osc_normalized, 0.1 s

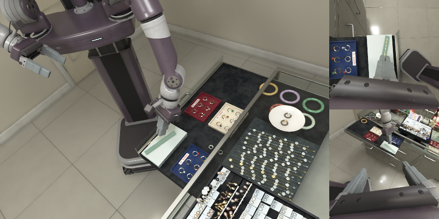R 314 -50 269, 29 71 -64, 95 -15 27, 94. L 492 265 25, 25 -39 -89, -85 -53 0, 2. Camera 962 385 699, -64 -11 -76, 7 98 -20

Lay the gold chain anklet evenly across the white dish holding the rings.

[0.000, 0.000, 0.000, 0.000, 0.000, 0.000, -1.00, 0.002, 0.012, 0.028, 0.000, 0.001, 0.035, 1.00]
